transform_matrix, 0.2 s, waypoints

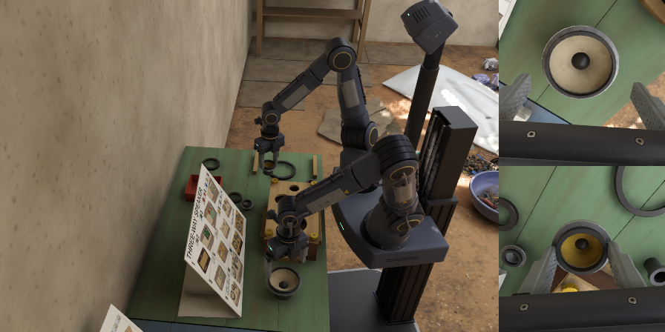R 395 -233 134, 1 0 -100, -89 -45 -1, 55. L 425 270 130, 0 0 -100, -94 -35 0, 109. Base. Camera 655 1145 1209, -10 -78 -61, -99 13 1
right matrix: 0.451 -0.892 0.006 0.395 -0.892 -0.451 0.004 -0.233 -0.001 -0.007 -1.000 0.134; gripper: 0.055
left matrix: 0.354 -0.935 -0.002 0.425 -0.935 -0.354 -0.001 0.270 0.000 0.002 -1.000 0.130; gripper: 0.109
base: 0.000 0.000 0.000

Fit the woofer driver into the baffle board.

right matrix: 0.594 -0.805 0.003 0.390 -0.805 -0.594 0.005 -0.195 -0.002 -0.005 -1.000 0.172; gripper: 0.045
